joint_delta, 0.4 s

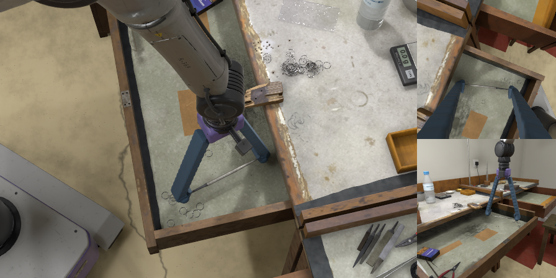R joints -32 54 106 0 20 62, 601 355 730, -1 -1 -100, -50 -87 1, 179. Torso joints 212. Camera 910 -110 2215, -23 32 -92, 85 53 -3

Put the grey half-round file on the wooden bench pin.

R501485511500504500498
